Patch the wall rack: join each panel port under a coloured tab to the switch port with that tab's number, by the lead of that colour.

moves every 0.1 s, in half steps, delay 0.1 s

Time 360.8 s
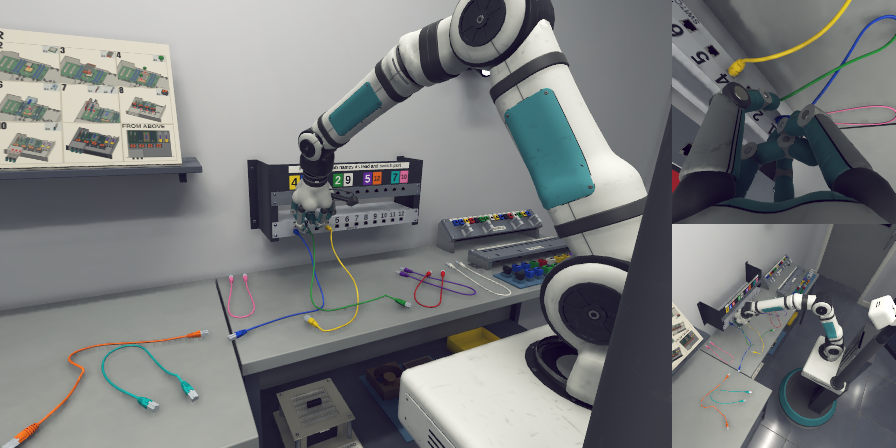C516 R485567472489589545408508463019t500479644i486505615m509513646r491513647l521507590e555471373

R499490416488496501500
R499490416488496501500
R498490415486498500500
R500492415486498500500
R499492416488498501500
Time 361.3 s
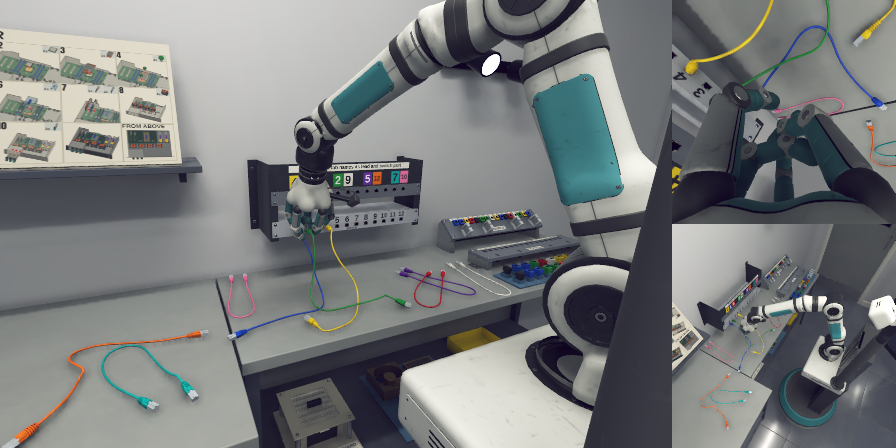C516 R485564449488593536408504460020t500478644i486505615m510513647r491513647l521507590e561466363

R499490421488498501500
R500492450
hold
hold
hold
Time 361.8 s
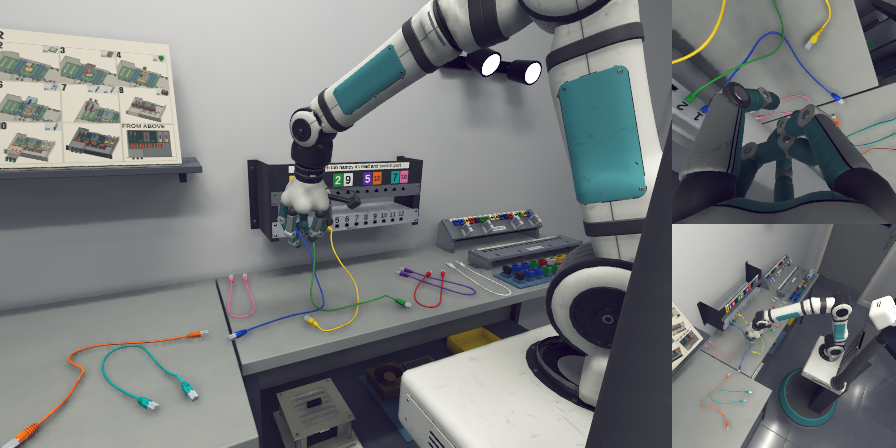C516 R484563433488595529409501459020t500478644i486505615m509513647r491513647l521507590e565464357

hold
hold
R504526478496488498500t500514488i536488532m496494487r504494487l467489550
R504554456492476496500t500510489i597468533m497496486r503496487l405468561
R503566447491472497500t500503491i616463514m502503492r498503492l370457534
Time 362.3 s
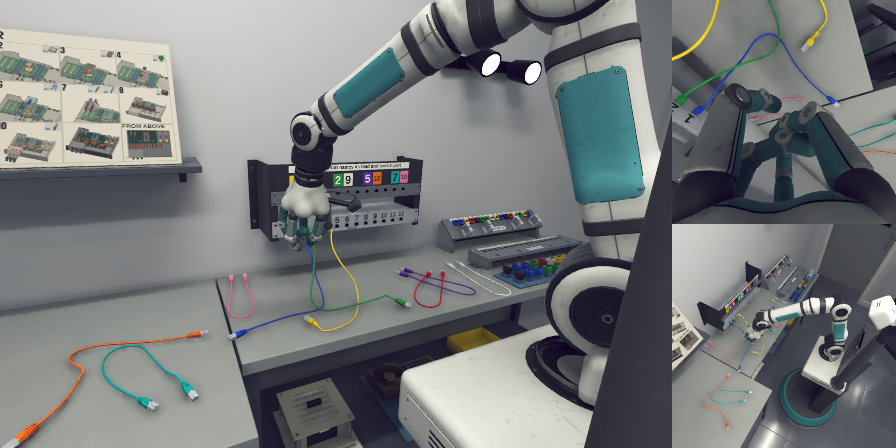C516 R484567431487596526412501453010t500486639i498500632m507509641r493510641l513505614e565464357

R504564449492472496500t500494496i593471491m503504494r496506495
R504566449492472496500t500494498m504506497
R504562452492474496500i517495489r498503498
R503536469495484496500t500498499i511496491l492498494
Rl495499496
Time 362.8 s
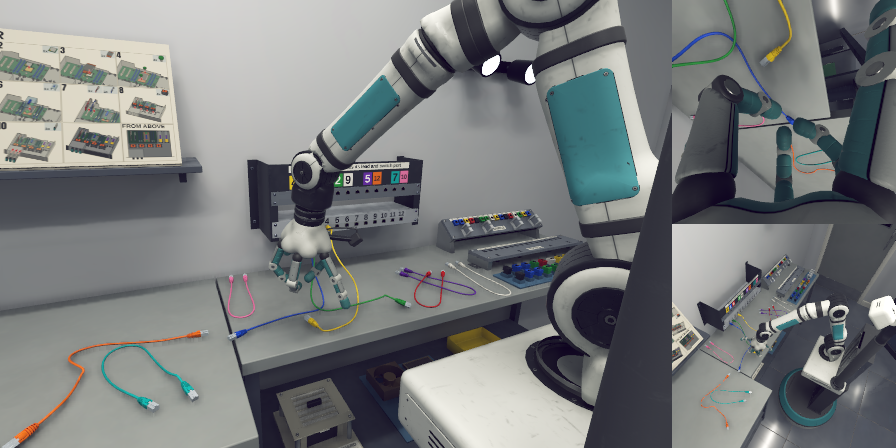C516 R484583418486598516424500434020t500482633i605466636m511515633r489515633l392465633e561465358

hold
R503498501
Ri501500499
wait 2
Ri499501501l503501502
Ri488504510l516505512
Rl518505513
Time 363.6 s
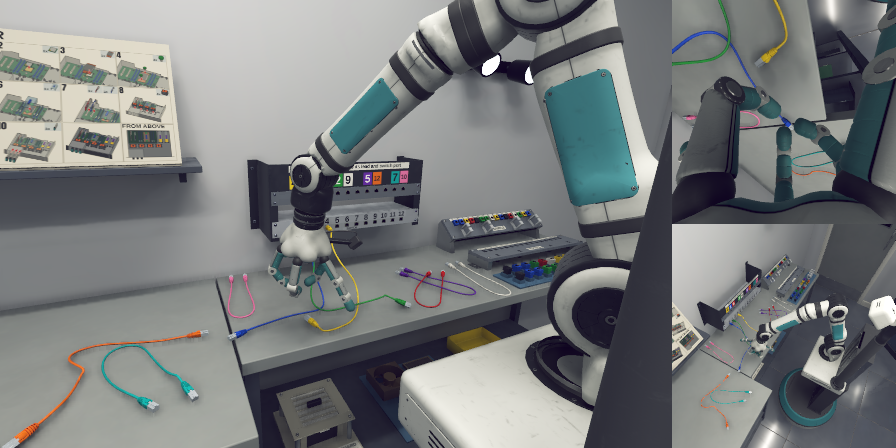C516 R484585417487598515426501433022t500481632i612463630m511516632r489515633l388464630e561465359

Ri489503508l518506512
Rl519506510
Ri496501502l520506509
Ri496502502l520506507
Rl520507506
